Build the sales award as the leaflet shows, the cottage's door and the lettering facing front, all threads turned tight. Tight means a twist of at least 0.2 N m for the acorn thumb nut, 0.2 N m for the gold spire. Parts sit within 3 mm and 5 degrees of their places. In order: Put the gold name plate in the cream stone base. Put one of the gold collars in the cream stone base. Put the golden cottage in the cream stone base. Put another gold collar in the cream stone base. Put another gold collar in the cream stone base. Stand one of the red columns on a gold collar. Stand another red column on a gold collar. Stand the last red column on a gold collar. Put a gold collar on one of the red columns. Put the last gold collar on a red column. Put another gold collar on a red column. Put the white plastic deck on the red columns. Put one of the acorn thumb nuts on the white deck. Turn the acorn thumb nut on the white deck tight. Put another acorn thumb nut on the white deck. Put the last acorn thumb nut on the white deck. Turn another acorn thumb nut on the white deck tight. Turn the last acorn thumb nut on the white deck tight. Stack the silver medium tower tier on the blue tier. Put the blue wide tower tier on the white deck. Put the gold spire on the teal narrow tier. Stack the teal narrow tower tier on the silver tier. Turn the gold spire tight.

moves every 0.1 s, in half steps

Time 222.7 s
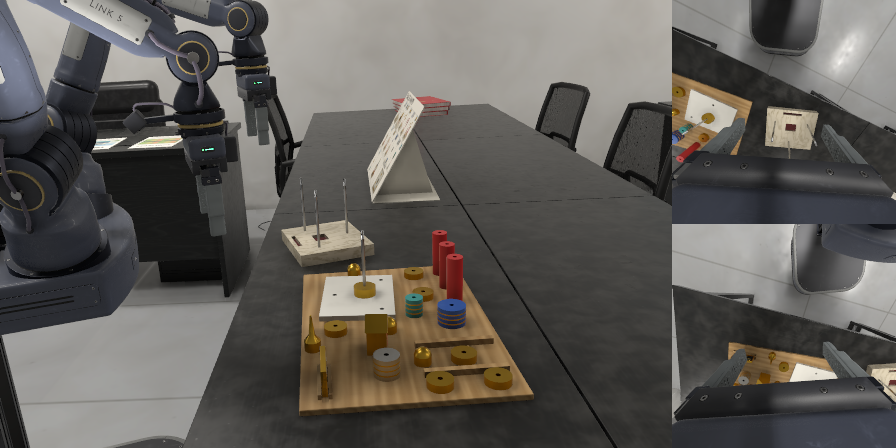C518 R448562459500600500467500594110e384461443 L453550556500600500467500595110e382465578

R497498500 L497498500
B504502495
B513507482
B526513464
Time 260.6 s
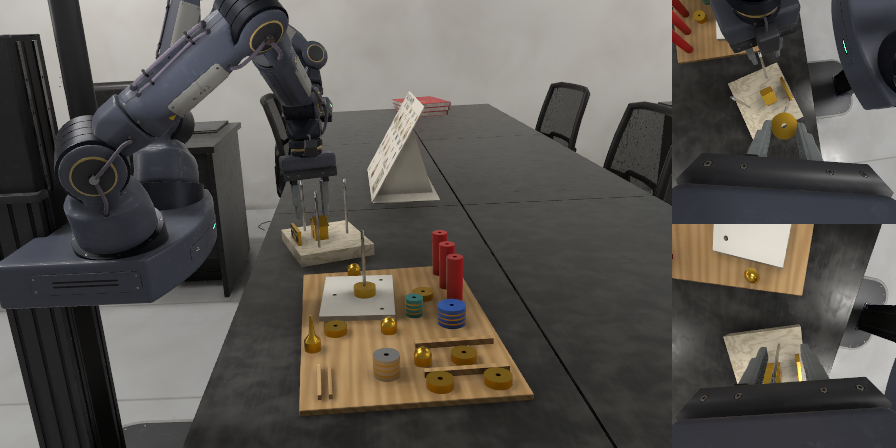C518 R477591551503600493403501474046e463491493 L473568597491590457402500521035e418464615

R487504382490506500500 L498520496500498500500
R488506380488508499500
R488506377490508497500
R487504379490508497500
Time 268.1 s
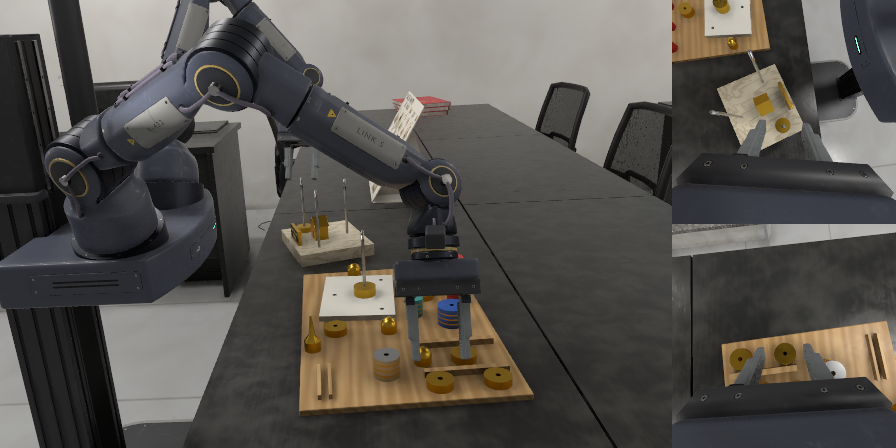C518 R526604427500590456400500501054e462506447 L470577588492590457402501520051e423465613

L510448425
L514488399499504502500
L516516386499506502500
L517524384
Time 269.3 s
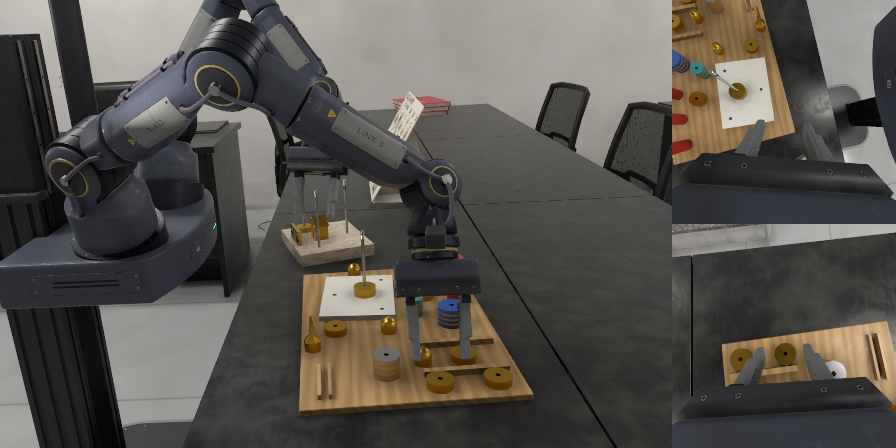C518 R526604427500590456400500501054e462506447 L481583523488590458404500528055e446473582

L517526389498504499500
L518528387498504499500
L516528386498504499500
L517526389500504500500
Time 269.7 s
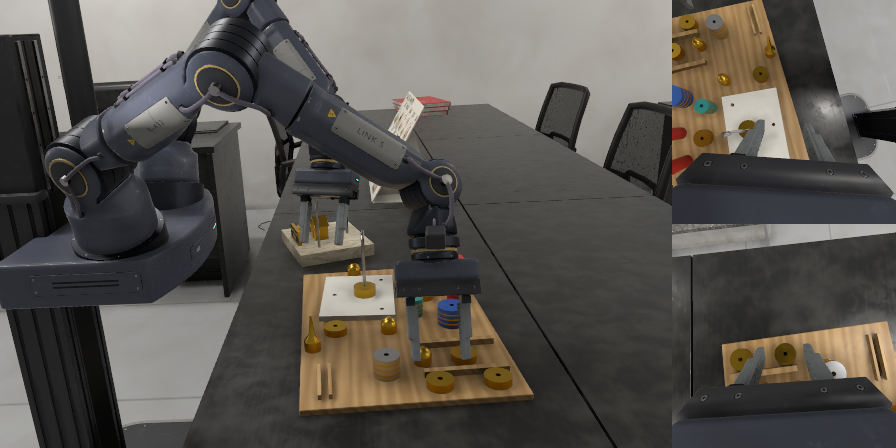C518 R526604427500590456400500501054e462506447 L484588503486590459405500531055e452482564

L515524390500504500500
L517526391498504499500
L516532393498504499500
L515538405
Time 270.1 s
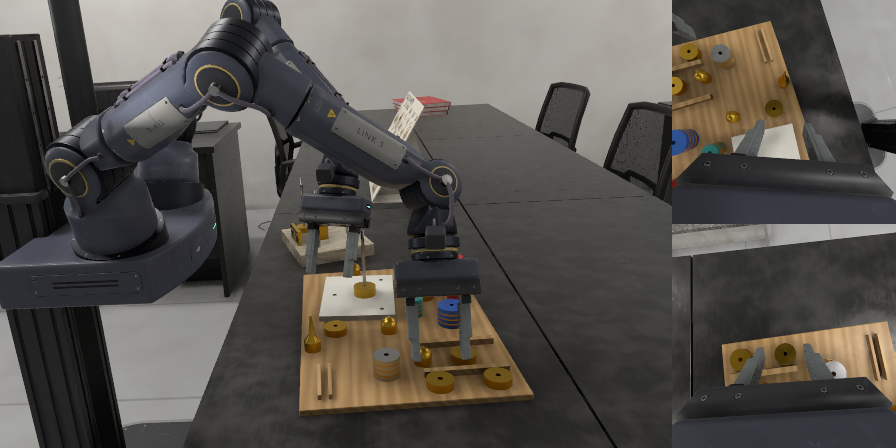C518 R526604427500590456400500501054e462506447 L488595477485590459406500534055e455495547

L509546437498502499500
L505546476
L503530500
L500510503
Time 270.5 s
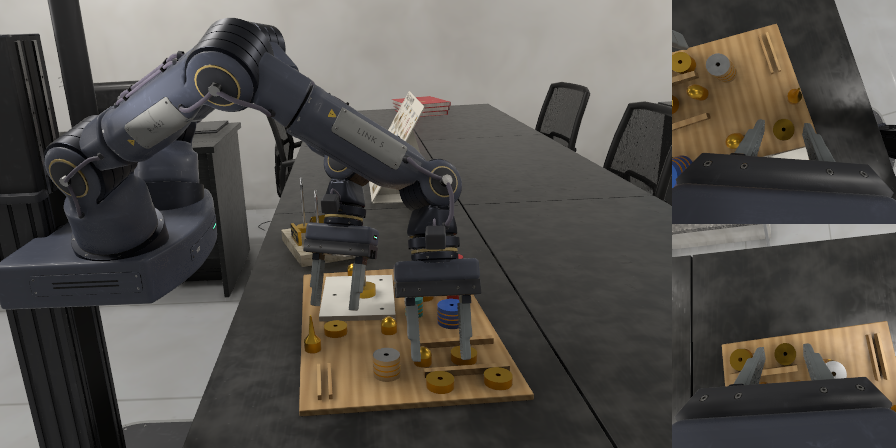C518 R526604427500590456400500501054e462506447 L489604468484590459406500535055e457505540

hold
hold
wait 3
L498498503
L499498504
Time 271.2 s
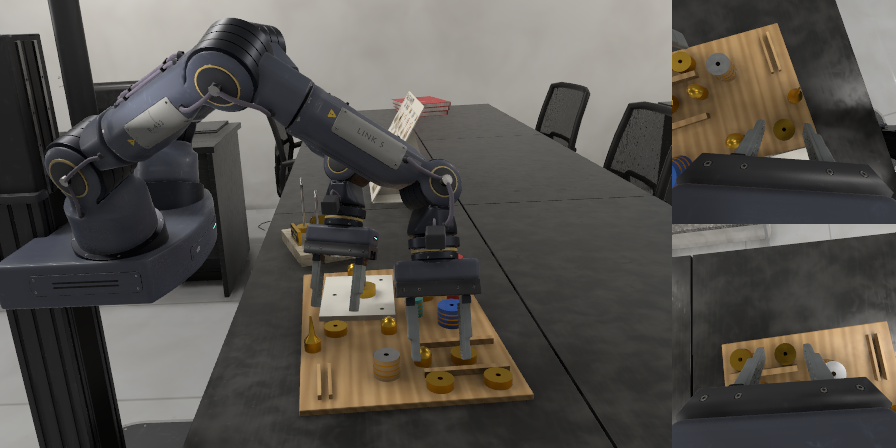C518 R526604427500590457400500501054e462506447 L489604469485590459406500535055e457505541

hold
hold
hold
L496516505
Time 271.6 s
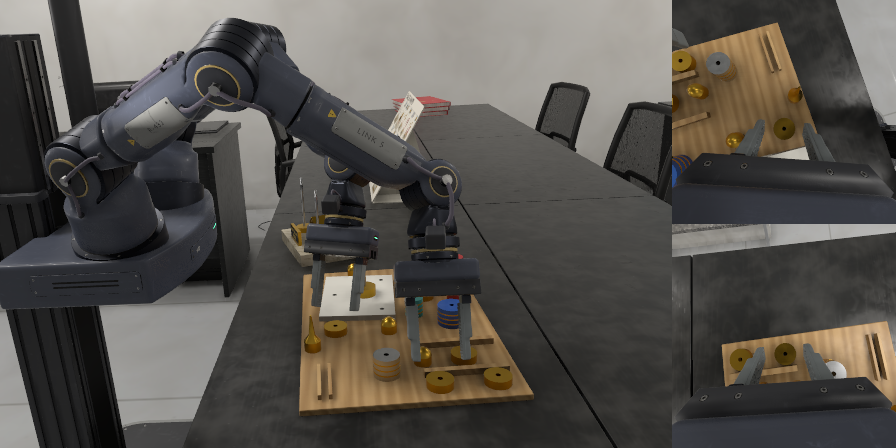C518 R526604427500590457400500501054e462506447 L490604469485590459406500535055e457504541

L496536505
L496546505
L498540503
L498522503
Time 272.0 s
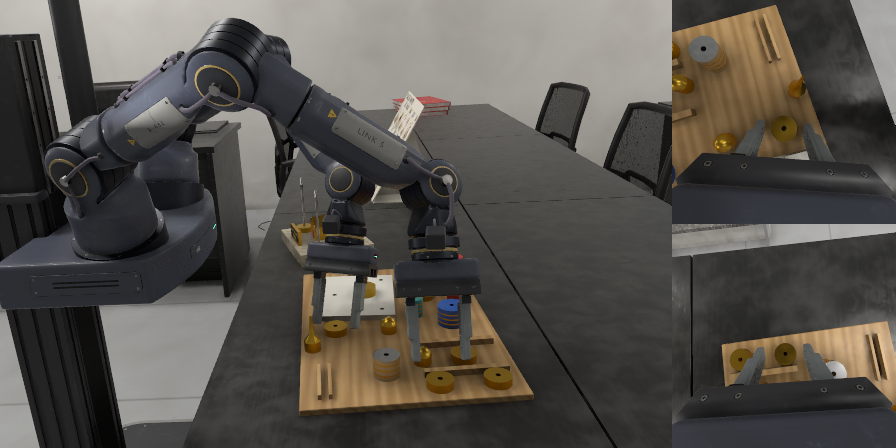C518 R526604427500590457400500501054e462506447 L489613469485590459406500535055e459509540

L499508502
hold
L499498502500500500493
hold
hold
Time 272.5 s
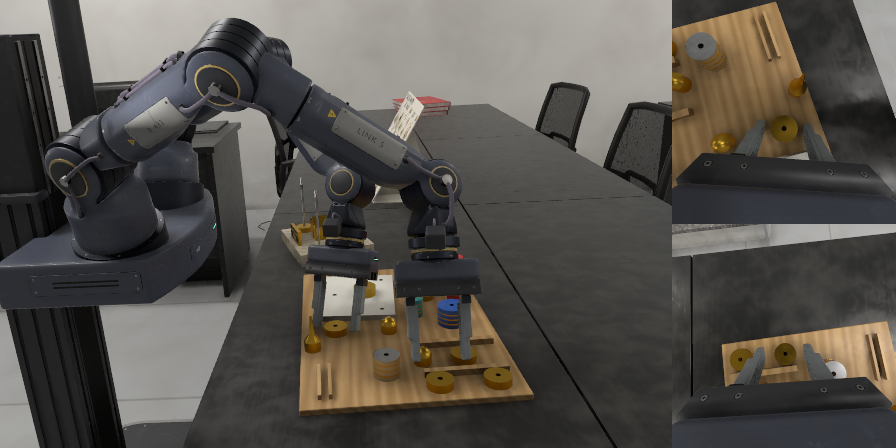C518 R526604427500590457400500501054e462506447 L489613469484590459406500535055e459510540

hold
L499498502500500500493
hold
L498498503500500500493
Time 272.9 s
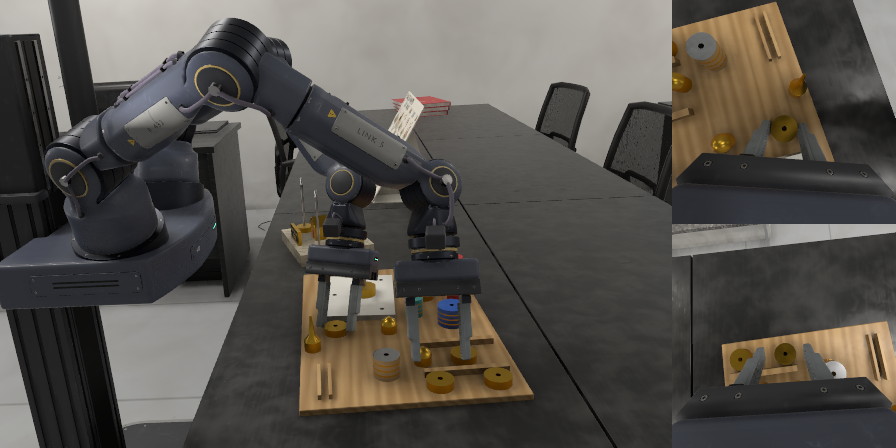C518 R526604427500590457400500501054e462506447 L490613469484590459406500535041e459510540

hold
L499498502500500500493
hold
hold
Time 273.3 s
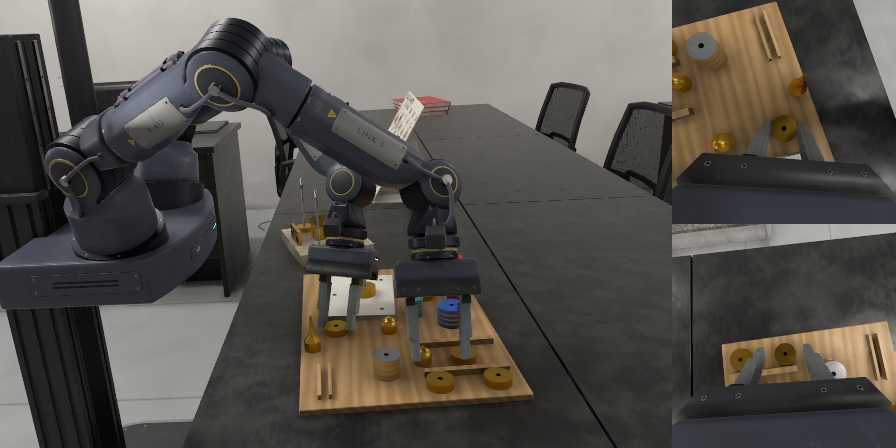C518 R526604427500590457400500501054e462506447 L490613469484590459406500535037e459510540

L496498502
hold
hold
hold
R498498486 L499476502
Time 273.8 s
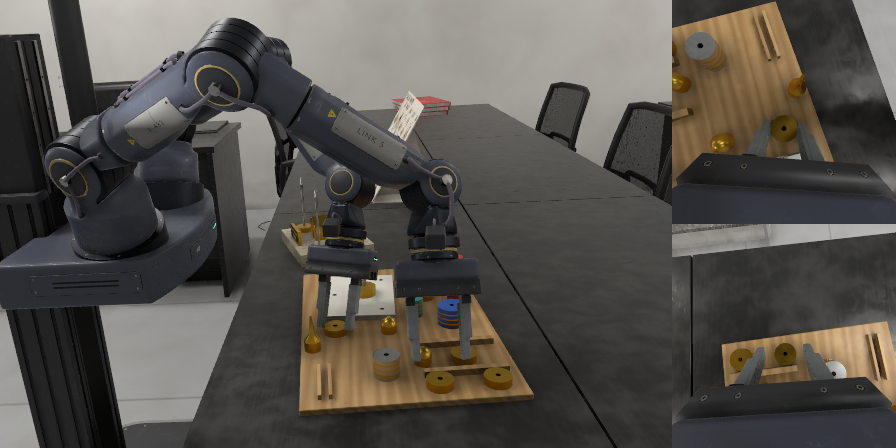C518 R526604427500590457400500501054e462506447 L489613469484590459406500535037e459510540

R497498470 L499452502
R498498449 L499418502
R497498439 L496402509
R497498443 L494398533500502500500
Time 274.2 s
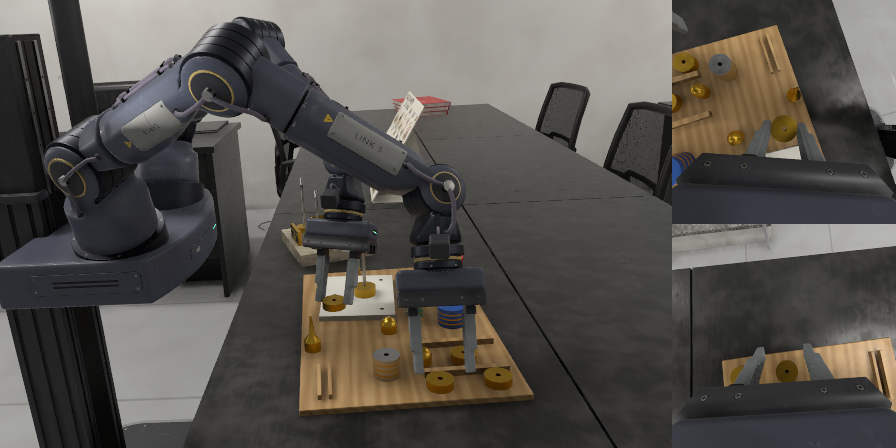C518 R526604418499590457400500501054e460508444 L489599470485590459406500535037e456501542

R498496459 L487410559
R498496479 L484434587500504500500
L479458604500506500500
L478474612500506500500
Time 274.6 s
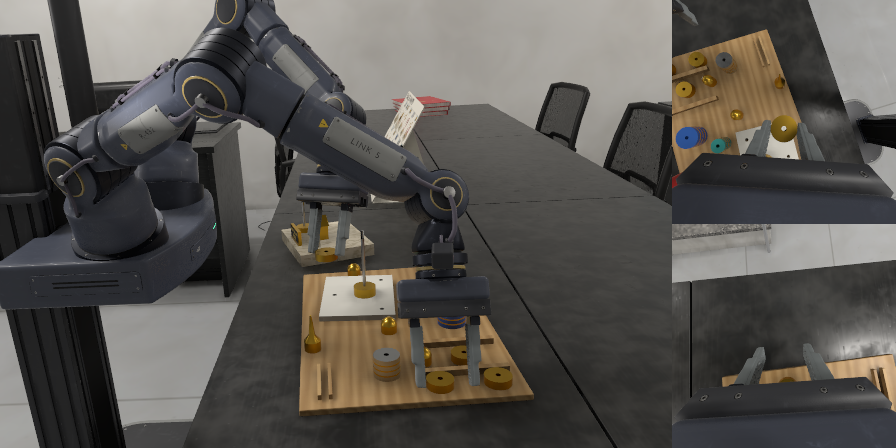C518 R526604412500590457400500501054e460509442 L486585485484590459407500537037e452486555

L478478612502506501500
L478480612502506501500
L477478614
L478478612500506500500
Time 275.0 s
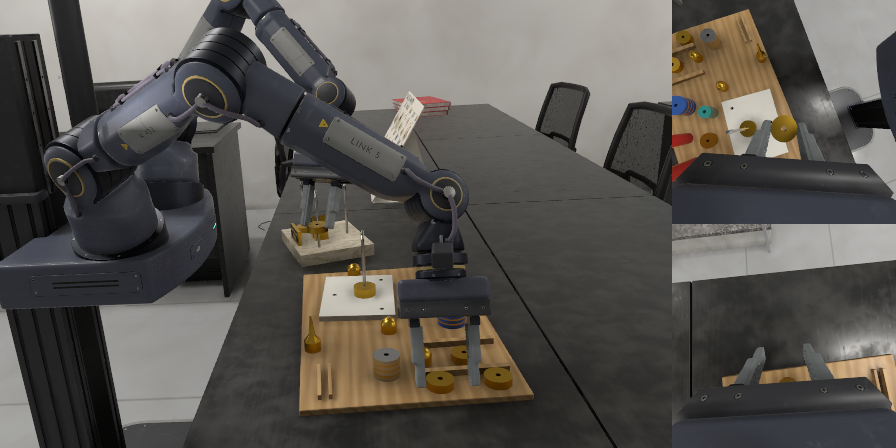C518 R526604412500590457400500501054e460509442 L482581508483590460409500540037e448476572

L479478614
L487478614502506501500
L494478617502506501500
L505478615500506500500
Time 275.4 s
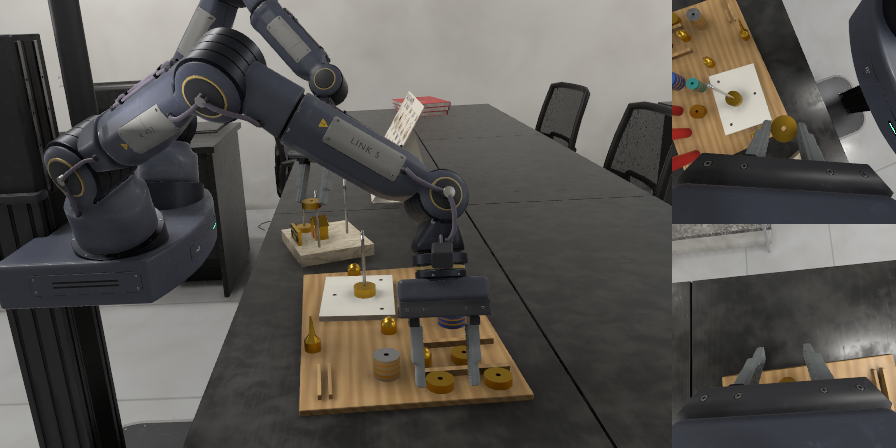C518 R526604412500590457400500501054e460509442 L479576531481590461410500544037e443470587

L514478614500506500500
L522478612
L528478612502504501500
L531478611500506500500
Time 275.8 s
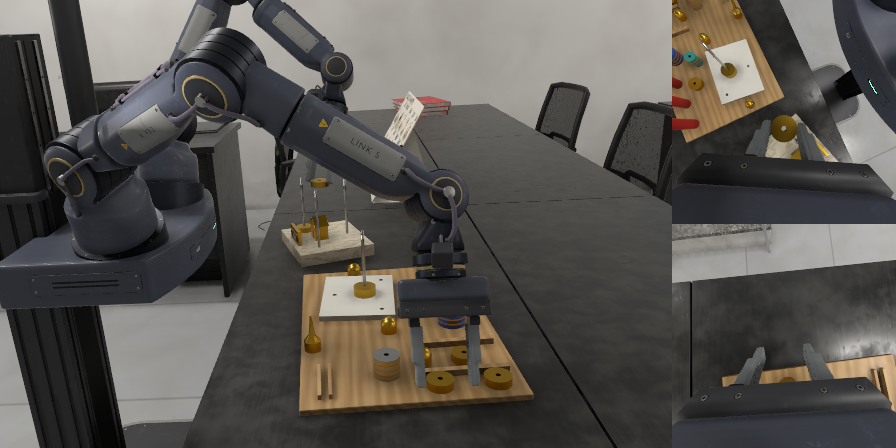C518 R526604412500590457400500501054e460509442 L483572551480590461411500546037e439469599

L530480608500506500500
L531478611500506500500
L530478608
L530478608502504501500
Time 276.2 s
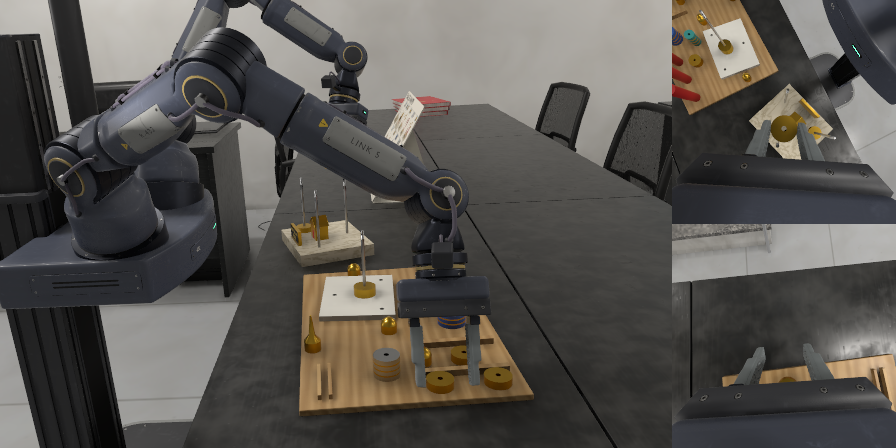C518 R526604412500590456400500501054e460509442 L489568574478590462413500550037e438470606

L528480602502506501500
L522484585
L514488562
L506492532
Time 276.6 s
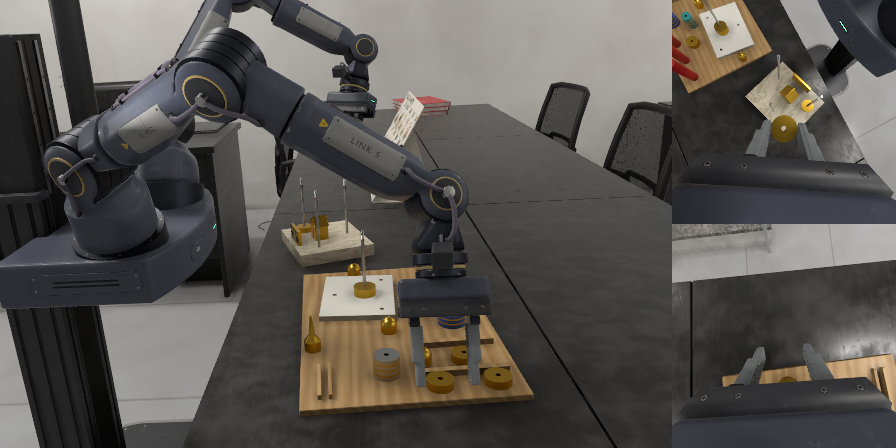C518 R526604412500590456400500501054e460509442 L495564594477590463415500552037e440473610

L502496511
hold
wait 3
L497500498
hold
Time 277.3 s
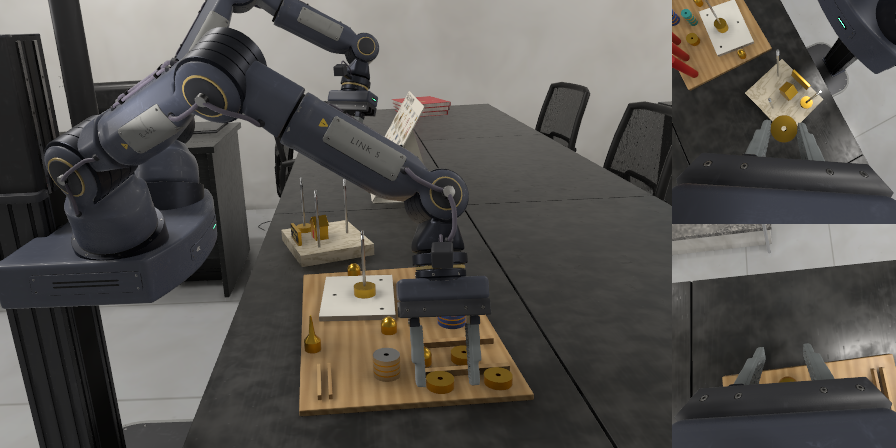C518 R526604412500590456400500501054e460509442 L495564595477590463415499552037e440473611

hold
hold
R498496516
R500496534
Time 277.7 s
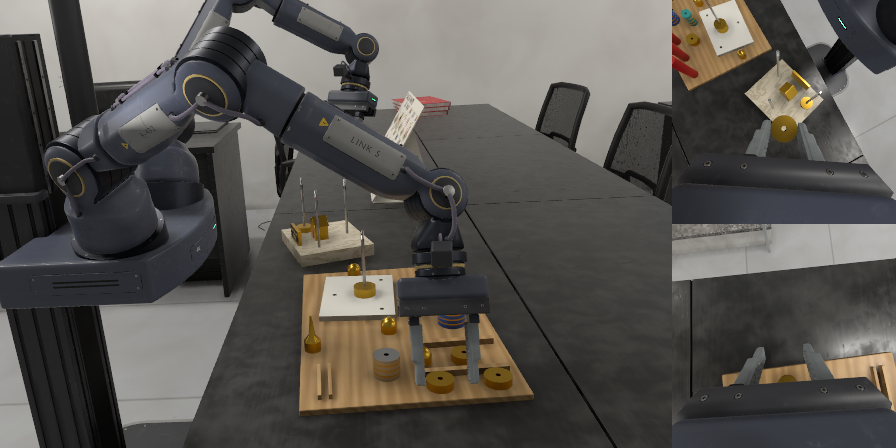C518 R526604413500590456400500501054e460509442 L495564595477590463415499552037e440473611

R499494559e507492517
R498494570e509490521
R500496562e511492523
R498502540e510498517
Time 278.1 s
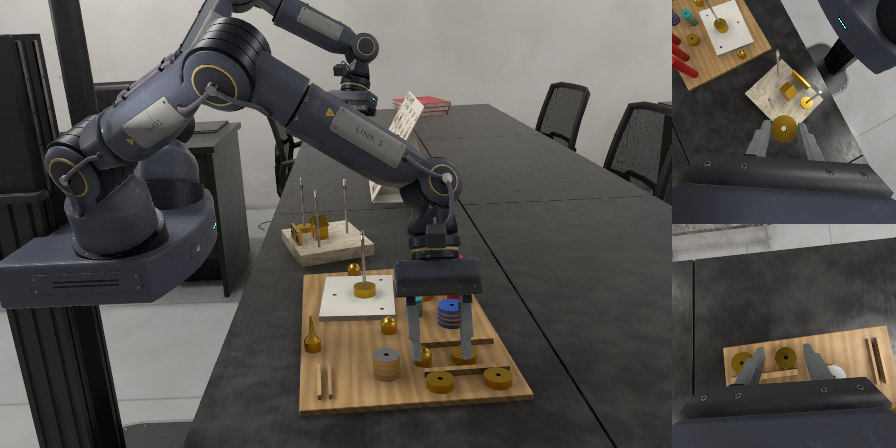C518 R526603426500590456400500501054e461506446 L495564595477590463415500552037e440473611

R498504520e507504507 L498500499
hold
hold
hold
hold
